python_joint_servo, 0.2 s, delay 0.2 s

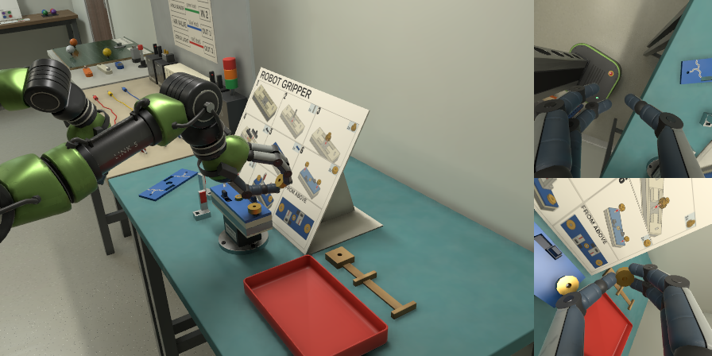R joints -23 0 102 5 -83 35, 568 -47 165, 81 1 -59, 56 -30 77, 15, tips 0 -16 145, 12 16 146, -12 15 146. L joints -19 -38 130 -32 -72 -134, 253 229 123, -12 10 -99, 90 44 -6, 25, tips 0 11 146, 12 -40 147, -12 -23 147. Torso joints 750. Base. Camera 290 -821 584, 28 85 -45, 93 -35 -7
right.servo_j([-0.409, -0.008, 1.788, 0.082, -1.456, 0.613])
right.gripper.move(0.015)
right.move_thumb(0.000, -0.016, 0.145)
right.move_index(0.012, 0.016, 0.146)
right.move_middle(-0.012, 0.015, 0.146)
left.servo_j([-0.331, -0.663, 2.270, -0.553, -1.250, -2.331])
left.gripper.move(0.025)
left.move_thumb(0.000, 0.011, 0.146)
left.move_index(0.012, -0.040, 0.147)
left.move_middle(-0.012, -0.023, 0.147)
torso.move(0.750)
base.move(0.000, 0.000, 0.000)

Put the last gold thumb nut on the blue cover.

right.servo_j([-0.442, -0.032, 1.799, -0.070, -1.477, 0.059])
right.gripper.move(0.000)
right.move_thumb(0.000, -0.004, 0.140)
right.move_index(0.012, 0.005, 0.142)
right.move_middle(-0.012, 0.005, 0.142)
left.move_index(0.012, -0.041, 0.147)
left.move_middle(-0.012, -0.022, 0.147)
